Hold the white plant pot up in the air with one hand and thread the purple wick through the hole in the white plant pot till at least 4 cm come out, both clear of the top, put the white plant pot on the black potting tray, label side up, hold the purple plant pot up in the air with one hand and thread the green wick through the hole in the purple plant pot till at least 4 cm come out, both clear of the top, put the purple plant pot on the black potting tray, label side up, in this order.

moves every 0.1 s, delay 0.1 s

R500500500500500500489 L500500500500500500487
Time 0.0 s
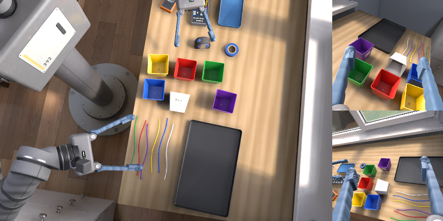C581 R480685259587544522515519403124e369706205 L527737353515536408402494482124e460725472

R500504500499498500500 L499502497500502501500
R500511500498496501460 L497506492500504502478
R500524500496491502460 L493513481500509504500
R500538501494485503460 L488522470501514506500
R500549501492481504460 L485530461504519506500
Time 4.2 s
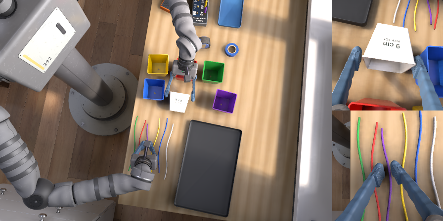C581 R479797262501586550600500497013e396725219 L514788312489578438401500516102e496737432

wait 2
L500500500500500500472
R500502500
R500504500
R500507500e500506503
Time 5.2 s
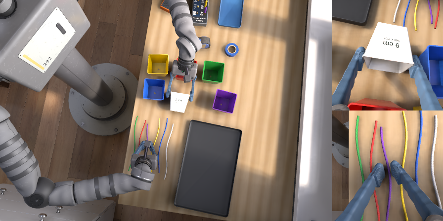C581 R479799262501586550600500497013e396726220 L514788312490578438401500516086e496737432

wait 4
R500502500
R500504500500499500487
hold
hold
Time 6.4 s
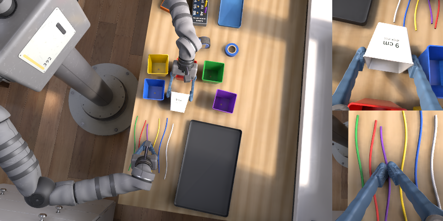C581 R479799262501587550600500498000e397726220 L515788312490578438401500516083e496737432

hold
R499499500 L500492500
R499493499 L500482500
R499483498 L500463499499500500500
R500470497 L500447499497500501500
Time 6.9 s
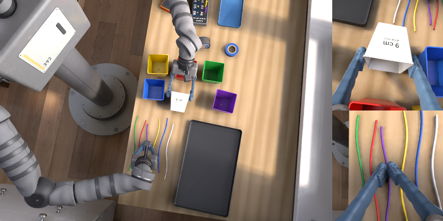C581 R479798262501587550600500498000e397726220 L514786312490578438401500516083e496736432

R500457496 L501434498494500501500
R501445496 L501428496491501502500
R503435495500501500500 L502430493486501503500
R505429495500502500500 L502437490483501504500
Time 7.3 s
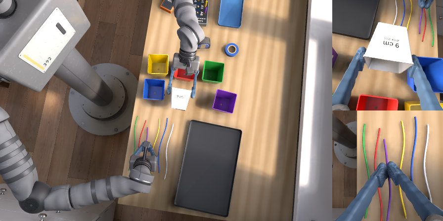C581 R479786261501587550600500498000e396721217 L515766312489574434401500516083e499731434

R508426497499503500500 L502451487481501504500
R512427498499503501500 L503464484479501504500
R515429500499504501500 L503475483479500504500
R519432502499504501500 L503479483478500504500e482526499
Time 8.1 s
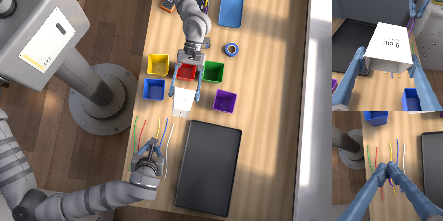C581 R488743260505588547599501489000e403700213 L516745303483540410402499518083e494737435

R529437507497508500500 L504481484479500504500
R529438507497508500500 L504482484479500504500
R529438507497508501500 L503481484479500504500
R530438507497507501500e530460520 L504482485478500504500
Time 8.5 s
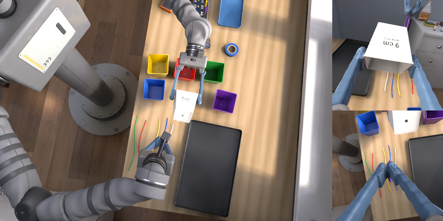C581 R497724262508589544598500481000e411688216 L517740298482518403402500519083e488746431

R530438507497507500500 L503481485478500504500
R530438507497508500500 L503482485479500504500
R529439507497508500500 L503481485479499504500
R527441507497508500500 L503481485479500504500
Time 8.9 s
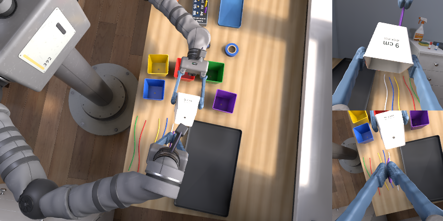C581 R506705264511591541596501473000e420675223 L518734293481496402402500519083e482755422

R524448507498506500500 L504482485479500504500
R520456505498505500500 L503483486480500504500
R515468504498504500500 L503485488484500503500
R511478502 L501489491488500502500
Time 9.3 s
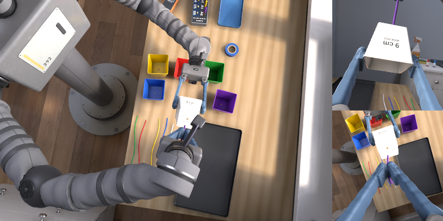C581 R513689266513592538594501467000e427662232 L519728288481474405402500519083e476763411

R506487501 L501493495
L501497498496500501500
R501497501
hold
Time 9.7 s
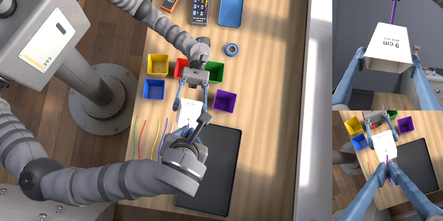C581 R515685267513592536594500465000e430657237 L520726287482466408402500519083e473765405

hold
hold
hold
hold
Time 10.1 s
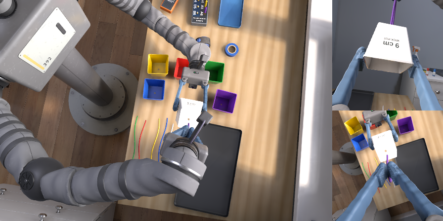C581 R515685267514592536594500465000e430657237 L520726287482465408402500519083e473765404

R500500499500501500500
hold
hold
R500500500
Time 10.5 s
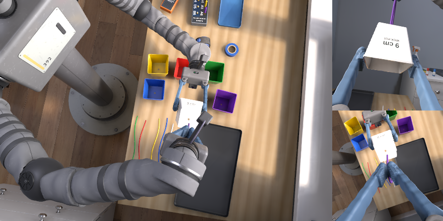C581 R515685267514592536593500464000e430657237 L520726287482465408402500519083e473765404

hold
hold
hold
hold
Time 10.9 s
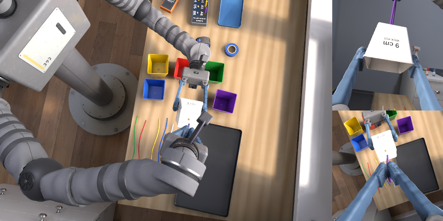C581 R515685267514592536593500464000e429657237 L520726287482465408402500519083e473765404

hold
hold
hold
hold
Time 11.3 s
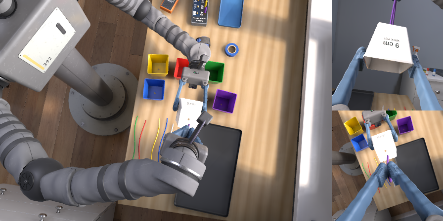C581 R515685267514592536593500464000e429657237 L520726287482465408402500519083e473765404

hold
hold
hold
hold
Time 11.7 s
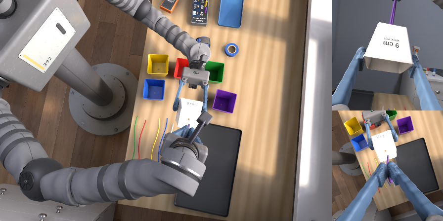C581 R515685267514592536593500464000e429657237 L520726287482465408402500519083e473765404

hold
hold
hold
hold
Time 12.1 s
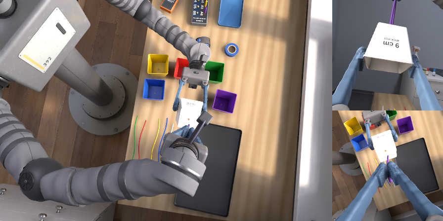C581 R515685267514592536593500464000e429657237 L520726287482465408402500519083e473765404

hold
hold
hold
hold
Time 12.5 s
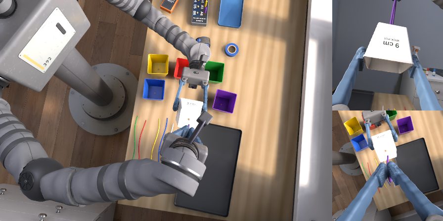C581 R515685267514592536593500464000e429657237 L520726287482465408402500519083e473765404

hold
hold
hold
hold
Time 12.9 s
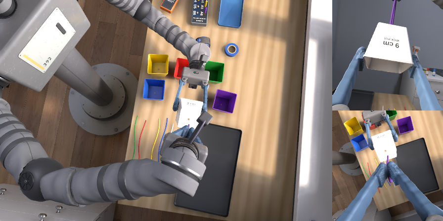C581 R515685267514592536593500464000e429657237 L520726287482465408402500519083e473765404

hold
hold
hold
hold
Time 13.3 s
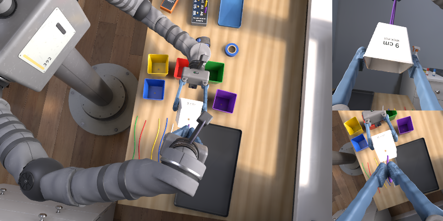C581 R515685267514592536593500464000e429657237 L520726287482465408402500519083e473765404

L500499499
L499498495
L499496491
L499494487
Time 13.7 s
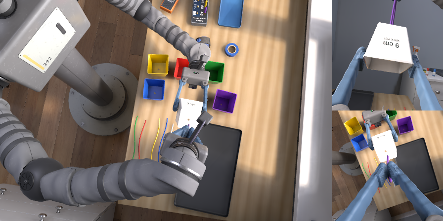C581 R515685267514592536593500464000e429657237 L520726286482465408402500519083e473765404

L499492486
L499491489
L499491493
L500491496
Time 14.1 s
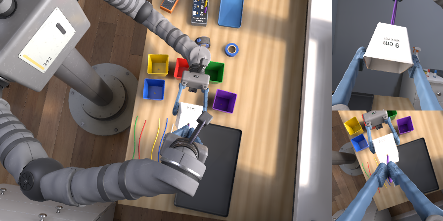C581 R515685267514592536593500464000e429657237 L519724282482465408402500519083e475765401

L500490497
L499490497
L499489497
L499489497
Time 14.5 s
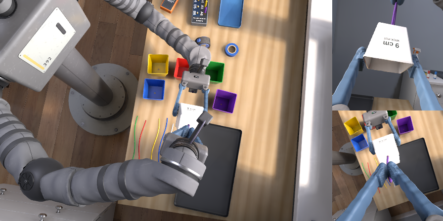C581 R515685267514592536593500464000e429657237 L519721281482465408402500519083e476764401

L499489497
L500491497
hold
L500497499
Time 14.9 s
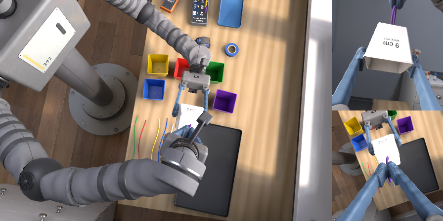C581 R515685267514592536593500464000e429657237 L519718280482465408402500519083e477764400

hold
hold
hold
hold
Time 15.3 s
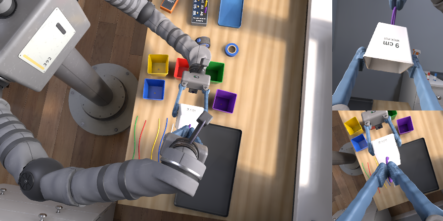C581 R515685267514592536593500464000e429657237 L519717280482465408402500519083e477763400

hold
hold
hold
hold
hold
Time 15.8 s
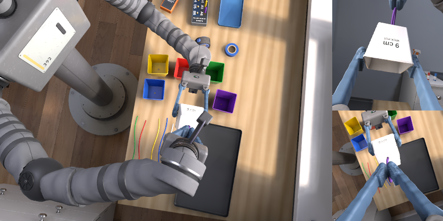C581 R515685267514592536593500464000e429657237 L519717280482465408402500519083e477763400

hold
hold
hold
hold
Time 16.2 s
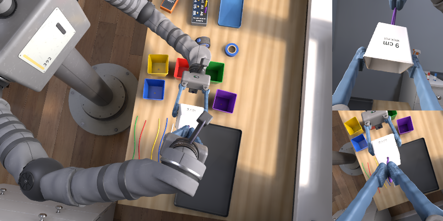C581 R515685267514592536593500464000e429657237 L519717280482465408402500519083e477763400

hold
hold
hold
hold
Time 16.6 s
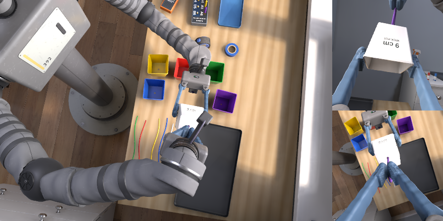C581 R515685267514592536593500464000e429657237 L519717280482465408402500519083e477763400

hold
R501506500501500500500 L500500501501500499500
R501512501 L500499501502500499500
R501519501502500499500 L500499502504500499500
R502523501502500499500 L501498502505500499500
R502525501503500498500 L501498503507500499500
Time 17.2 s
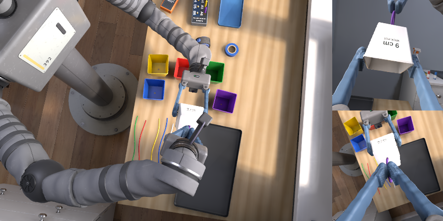C581 R516688267514592537593500464000e429659236 L519717281482468407402500519083e478763401

R503526501503500498500 L501498502509500498500
R503526501504500496500 L502498502513500497500
R504526500503499495500 L503498500516500497500
R506527494502499494500e494529488 L505503496517499497500e530474516
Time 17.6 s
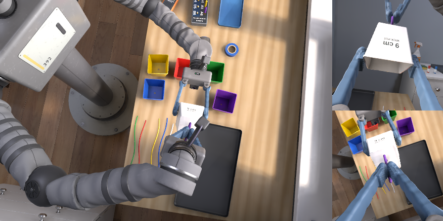C581 R517696267517590540593499464000e428666232 L520716281481478404402500519083e483759405

R507529486500498493500 L506510489517499497500e527477508
R509536473498497492500 L508521477516498497500
R511543461495496490500 L511531466516497497500
R512550451493496488500 L513538458516497497500
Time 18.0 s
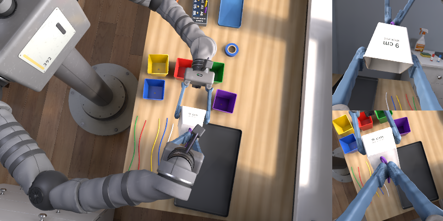C581 R519706263522589541594492466000e426675228 L521720277482495402402500518083e491752409

R513553447493496487500 L513542454517496497500
R514554445492496487500 L514543452517496497500
R514554445492496487500 L513544452517496497500
R514554445492496487500 L514544451517496498500
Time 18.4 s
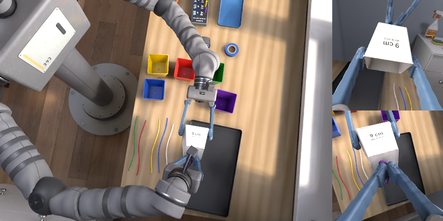C581 R523721247532588536593477472000e422684223 L525732263485513402401500515083e497747400

R513554445493496486500 L513544451517496498500
R513553444493496486500 L513543450517496498500
R514553445493496486500 L513543451517496498500
R513555446493497486500 L512544453518496498500
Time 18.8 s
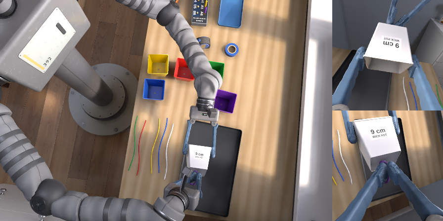C581 R527738230542585531590463479000e418694221 L529746248489529405401500512083e502742386

R513558450492498485500 L511545456519496498500
R510563458491500485500 L509549463521496497500
R508567468489502484500e482551503 L507552472523497497500
R505572480488504485500 L504555484525498497500
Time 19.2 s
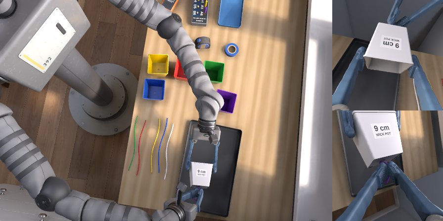C581 R531756215554580526584448484000e416704222 L533760235492548412400499509083e503735370

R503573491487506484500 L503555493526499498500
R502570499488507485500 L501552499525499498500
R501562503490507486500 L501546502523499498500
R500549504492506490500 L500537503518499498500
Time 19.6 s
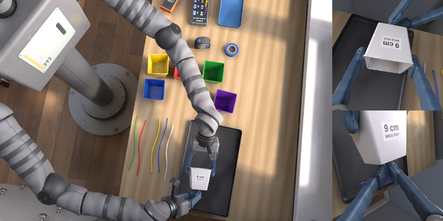C581 R532778211567573513575434488000e409720223 L533777232494569428400499507083e502727356

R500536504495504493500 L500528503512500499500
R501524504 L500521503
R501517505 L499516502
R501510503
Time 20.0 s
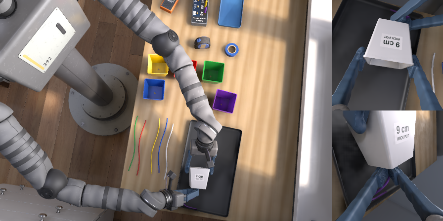C581 R532789212572569506569429488000e404730226 L534786233495578437400500507083e500723348

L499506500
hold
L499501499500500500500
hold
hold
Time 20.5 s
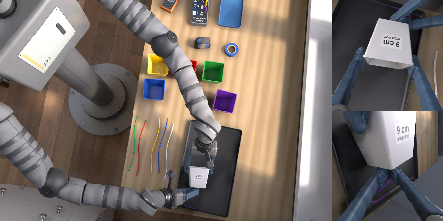C581 R532791213573569505569428488000e404731227 L534787233496578438400500507083e499724347

hold
R501500502
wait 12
L499501500502500500500
L499502500504500500500
L499502501507500500500
L500503501508500500500
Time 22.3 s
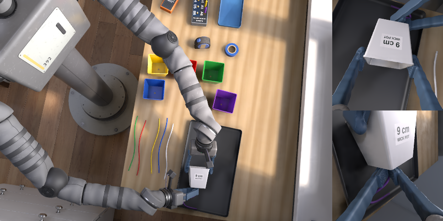C581 R532792213573569505569428488000e404732227 L534787233496579439400500507083e499723347

L500503502508500500500
L500503502507500499500
R501499500500500500520 L500503502506500500523
hold
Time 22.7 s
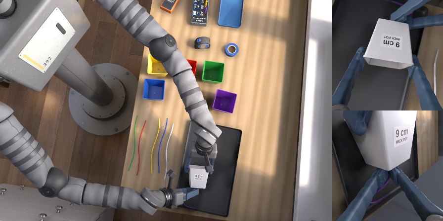C581 R532791213573569505569428488000e404732227 L534788234496584445400500507083e497719342

hold
hold
hold
hold
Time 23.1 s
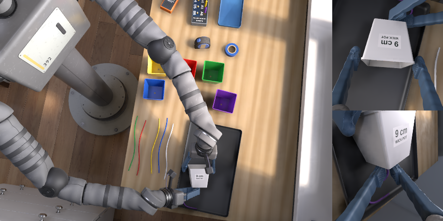C581 R532791213573569505569428488019e404731227 L534788234496585448400500507106e496718340

R499500500 L500499501
R494495498 L500493504
R487489496 L501485509
R474478494 L503472518501502498500e523500531
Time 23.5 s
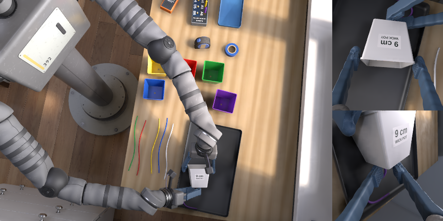C581 R532791213573569505569428488020e404731227 L533788234496585448400499507106e497718340

R464470495501500501500 L505461527502505497500
R459469504502498504500 L508457534504510494500
R459474515504497507497 L511458539507515491500
R462481526505495510500 L513462541509518489500
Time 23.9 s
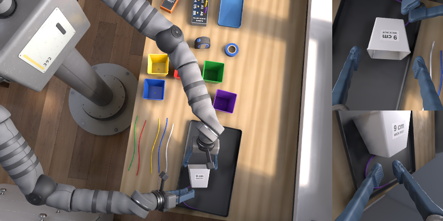C581 R523784211572569505569429488020e394729220 L535778241497586449401503510106e504717351

R463486533506495512496e481487487 L515465541510520487500
R464488536507494513500 L515469541510520487500
R464489537507494513500 L515474539510521487500
R465489537507494513500 L514480538510520487500
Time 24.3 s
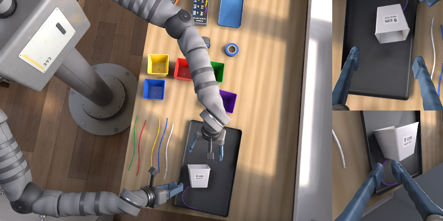C581 R511778220564576512577437488016e386725215 L539767253500591458406514530106e512708360

R464491538507494513497 L513486536511520487500
R464494539507493514500 L513492534511520487500
R463498539507493515500 L513496533511520487500
R464501538508493515500 L513500531510520487500
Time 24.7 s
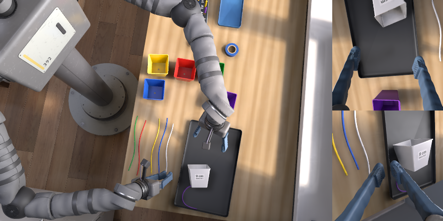C581 R501775231553582521585448489013e383721212 L543762264505594467417522551106e516701366

R464505539508493515500 L512501531510520487500
R464509538508493515500 L512502531510520487500
R464512538508493516500 L512502530510520487500
R464513537508493516500 L512502530510520487500
